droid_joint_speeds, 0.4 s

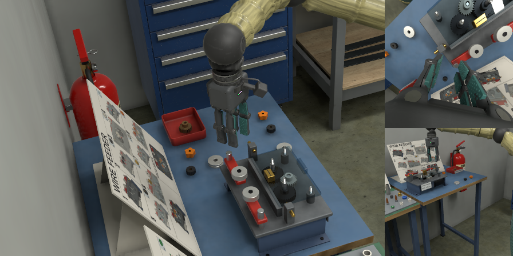R joints 118 42 76 81 -70 -99 -75, 827 -283 170, -1 1 -100, 93 38 0, 38. Torso joints 444. Camera 1401 611 1009, -37 -70 -61, -84 54 -11

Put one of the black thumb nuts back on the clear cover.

[-0.22, 0.05, 0.02, -0.38, -0.19, 0.04, -1.61, 0.66, -0.002]
